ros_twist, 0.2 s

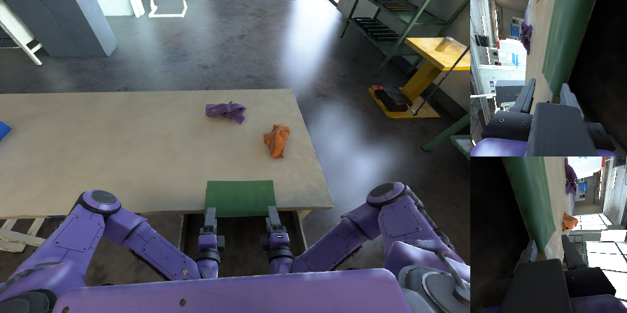R 311 -137 855, 94 -2 -34, 34 -1 94, 52. L 317 66 856, 94 -3 -33, -33 1 -94, 52. Base. Head -3 54. Camera 122 -4 1476, 58 -3 -81, -5 -100 0

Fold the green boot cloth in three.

right_twist: {linear: {x: -0.014, y: -0.006, z: -0.079}, angular: {x: 0.00, y: 0.00, z: 0.00}}
right_gripper: {position: 0.052}
left_twist: {linear: {x: -0.008, y: 0.007, z: -0.082}, angular: {x: 0.03, y: 0.03, z: -0.01}}
left_gripper: {position: 0.052}
cmd_vel: {linear: {x: 0.000, y: 0.000}, angular: {z: 0.00}}
head: {pan: 0.00, tilt: 0.00}
